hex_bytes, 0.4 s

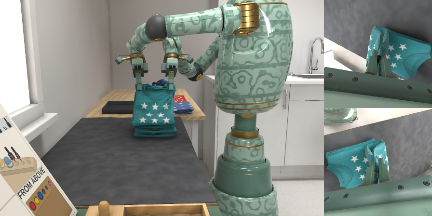R 38 174 1313, -3 90 -43, 6 -43 -90, 7. L -100 174 1311, 8 90 -43, -3 44 90, 6. Base. Camera 1180, 0 20 98, 100 1 0

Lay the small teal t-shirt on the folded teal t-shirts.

80069687C8338047FBEFC81395E8827D98127FDF39800800800
